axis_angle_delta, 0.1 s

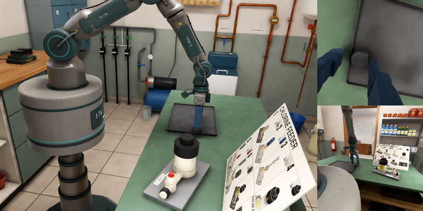R 602 101 849, 1 0 -100, 4 100 0, 57. Camera 576 -982 1386, -13 91 -40, 99 16 3

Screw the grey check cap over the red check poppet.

position: 0.1 -0.3 -1.8
